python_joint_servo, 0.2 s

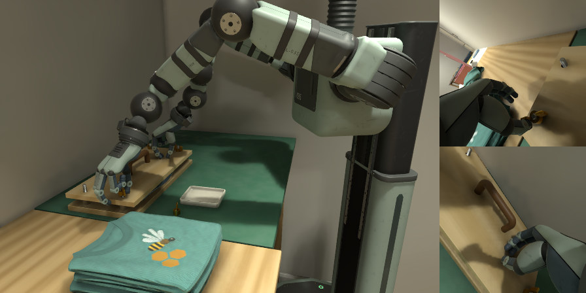R joints 119 15 47 113 60 22 19, 503 -130 58, 0 0 -100, 96 -27 0, 8, tips 12 29 103, 19 50 104, 5 50 105, -8 35 51. L joints 118 -9 28 76 56 -14 40, 596 140 68, 0 -1 -100, -64 -76 0, 44, tips 13 -9 104, 20 -66 105, 5 -65 105, -8 -34 55. Torso joints 682. Base. Camera 450 785 378, -12 -94 -31, -99 13 -1
right.servo_j([2.084, 0.267, 0.822, 1.981, 1.045, 0.377, 0.323])
right.gripper.move(0.008)
right.move_thumb(0.012, 0.029, 0.103)
right.move_index(0.019, 0.050, 0.104)
right.move_middle(0.005, 0.050, 0.105)
right.move_ring(-0.008, 0.035, 0.051)
left.servo_j([2.054, -0.164, 0.482, 1.330, 0.978, -0.237, 0.696])
left.gripper.move(0.044)
left.move_thumb(0.013, -0.009, 0.104)
left.move_index(0.020, -0.066, 0.105)
left.move_middle(0.005, -0.065, 0.105)
left.move_ring(-0.008, -0.034, 0.055)
torso.move(0.682)
base.move(0.000, 0.000, 0.000)

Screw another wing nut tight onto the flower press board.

right.servo_j([2.064, 0.261, 0.811, 1.971, 1.038, 0.389, 0.319])
right.gripper.move(0.009)
right.move_index(0.019, 0.052, 0.105)
right.move_middle(0.005, 0.051, 0.105)
right.move_ring(-0.008, 0.035, 0.053)
left.servo_j([2.020, -0.170, 0.444, 1.235, 0.945, -0.264, 0.625])
left.gripper.move(0.029)
left.move_thumb(0.012, -0.015, 0.104)
left.move_index(0.021, -0.065, 0.104)
left.move_middle(0.006, -0.065, 0.105)
